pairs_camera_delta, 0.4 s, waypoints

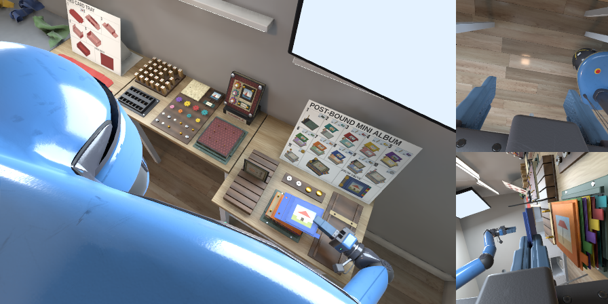R 323 249 799, -69 -57 45, 13 52 85, 5. L -467 -93 887, 0 47 88, 84 47 -25, 94. Base. Camera 938, 0 -47 -88

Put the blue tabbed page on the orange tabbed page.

R: position x=-2 y=+8 z=+19 rotation rx=-0.7 ry=-0.5 rz=+2.1 grip=-4 | L: position x=+0 y=+0 z=+0 | base forward=+1 left=+0 turn_left=+0.1
